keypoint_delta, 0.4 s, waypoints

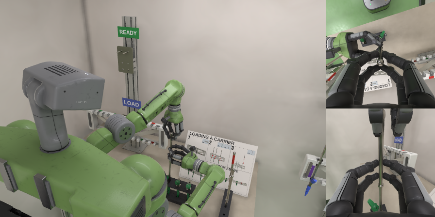R 57 735 945, -77 0 64, 64 -1 77, 5, tips 18 -9 145, 18 11 146, -18 10 146, -18 -10 146. L 62 649 960, 0 100 0, -77 0 64, 4, tips 19 9 146, 18 -11 146, -18 -6 146, -18 7 146. Base. Camera 1056, 1 46 89, 100 -2 0

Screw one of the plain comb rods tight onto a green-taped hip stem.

R473499475550502553552502538t500517491i500470484m500474485r500529484 L502499496508501501493501500t500495498i497508496m500508496r500491497 B500500500
